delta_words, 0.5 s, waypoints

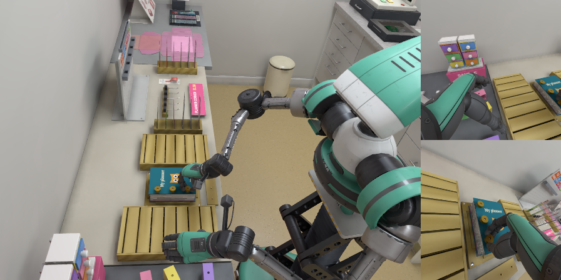R 0 966 825, -4 100 3, -82 -5 56, 12, tips 8 36 123, 25 62 125, 7 65 125, -10 43 56, -22 42 51. L 6 830 525, -10 83 55, 99 1 16, 96, tips 15 12 123, 21 -106 124, 4 -106 125, -13 -107 122, -28 -104 102. Base. Camera 1001, 6 65 75, 100 -9 0

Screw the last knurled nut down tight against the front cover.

R down 1 near 1 cw 7 close 12t519538479i495479491m498481491r500500500l501498502 L right 0 tipaway 0 B500500500
